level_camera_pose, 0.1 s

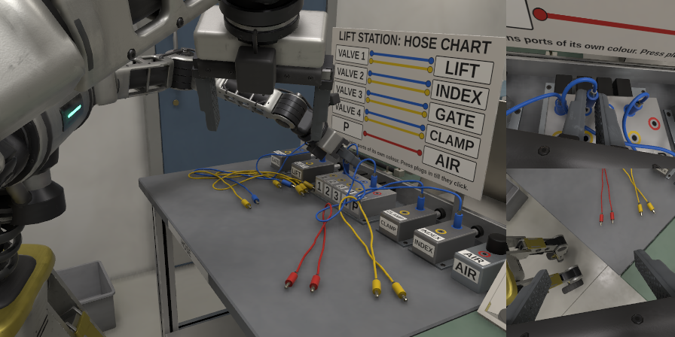R 12 113 472, 4 85 52, 99 5 -16, 100. L 235 337 1016, 75 62 23, 29 1 -96, 12. Base. Camera 431, 0 33 94, 100 0 0
R503528368504585552599505484100 L559584504575562523529501404012 B500500500

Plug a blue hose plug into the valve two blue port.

L559585504575562523529501404000
